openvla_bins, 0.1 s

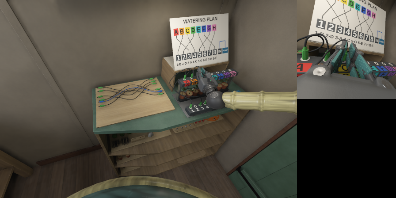R 313 -159 801, -5 -71 70, 100 -3 4, 11. Base. Camera 1521, 0 -72 -70

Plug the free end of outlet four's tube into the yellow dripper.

129 129 129 128 129 128 0 128 128 128
